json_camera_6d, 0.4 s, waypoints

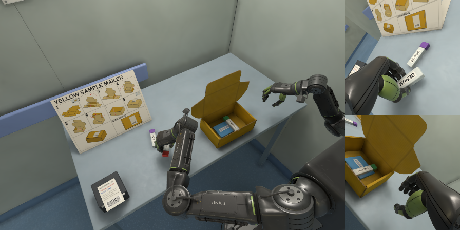R 492 -67 1031, -10 57 82, -76 -57 30, 35, tips 15 22 124, 21 71 126, 4 72 126, -12 72 122, -27 74 109. L -29 149 993, 5 66 75, 98 10 -15, 22, tips 16 -28 124, 21 -65 126, 4 -65 125, -12 -64 122, -27 -61 109. Base. Camera 1687, -5 -66 -75
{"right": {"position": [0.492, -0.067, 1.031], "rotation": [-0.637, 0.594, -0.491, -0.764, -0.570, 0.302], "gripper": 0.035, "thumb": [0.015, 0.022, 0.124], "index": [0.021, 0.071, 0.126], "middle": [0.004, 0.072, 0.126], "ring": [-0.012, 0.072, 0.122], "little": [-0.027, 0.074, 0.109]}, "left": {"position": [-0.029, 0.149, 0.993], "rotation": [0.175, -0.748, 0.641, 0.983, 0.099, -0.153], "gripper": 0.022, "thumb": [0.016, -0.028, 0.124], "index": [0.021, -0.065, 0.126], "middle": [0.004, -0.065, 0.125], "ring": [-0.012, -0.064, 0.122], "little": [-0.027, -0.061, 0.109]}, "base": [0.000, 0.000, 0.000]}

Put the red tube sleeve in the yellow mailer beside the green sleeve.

{"right": {"position": [0.492, -0.067, 1.030], "rotation": [-0.637, 0.595, -0.490, -0.764, -0.570, 0.301], "gripper": 0.035, "thumb": [0.015, 0.022, 0.124], "index": [0.021, 0.072, 0.126], "middle": [0.004, 0.071, 0.126], "ring": [-0.012, 0.072, 0.122], "little": [-0.028, 0.074, 0.109]}, "left": {"position": [-0.020, 0.122, 0.961], "rotation": [0.457, -0.685, 0.567, 0.888, 0.316, -0.334], "gripper": 0.008, "thumb": [0.017, -0.055, 0.114], "index": [0.021, -0.047, 0.120], "middle": [0.004, -0.058, 0.122], "ring": [-0.012, -0.061, 0.121], "little": [-0.027, -0.062, 0.109]}, "base": [0.000, 0.000, 0.000]}
